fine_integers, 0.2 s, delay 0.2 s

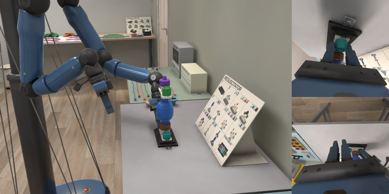R 356 -289 187, 33 -9 -94, -23 96 -17, 12. L 572 -133 51, 16 -55 -82, 96 27 0, 34. Base. Camera 570 -1389 623, -6 94 -33, 100 5 -3
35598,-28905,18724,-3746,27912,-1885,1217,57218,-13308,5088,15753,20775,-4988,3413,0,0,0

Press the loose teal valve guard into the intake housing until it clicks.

35560,-28881,18705,-3747,27911,-1887,1217,57209,-13319,5729,14886,21308,-4722,147,2,-2,0
